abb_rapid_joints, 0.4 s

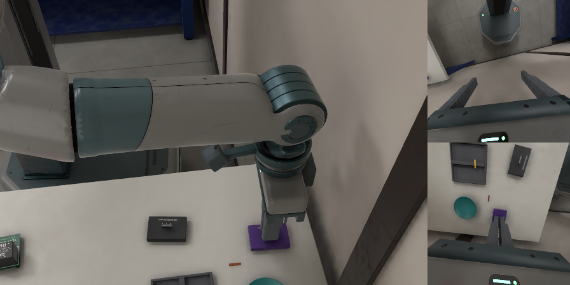R joints 9 76 -20 96 -108 81 -172, 456 -634 30, 1 -4 -100, -5 100 -4, 4. L joints 136 -1 -120 110 132 -54 85, 434 -84 314, 0 0 -100, 0 100 0, 128. Torso joints 745. Camera 360 -995 684, 2 63 -78, 100 -3 0
T_ROB_R: MoveAbsJ [9.5,75.8,-20.3,95.9,-107.6,81.1,-171.8], vmax, fine, tool0;
T_ROB_R: g_MoveTo 3.9;
T_ROB_L: MoveAbsJ [135.6,-1.3,-119.7,110.5,132.1,-54.0,84.9], vmax, fine, tool0;
T_ROB_L: g_MoveTo 128.0;
Set_torso [744.8];

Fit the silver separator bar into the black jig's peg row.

T_ROB_R: MoveAbsJ [6.5,80.1,-18.8,99.0,-104.1,79.6,-169.8], vmax, fine, tool0;
T_ROB_R: g_MoveTo 4.9;
T_ROB_L: MoveAbsJ [135.7,-1.3,-119.6,110.5,132.1,-53.9,84.9], vmax, fine, tool0;
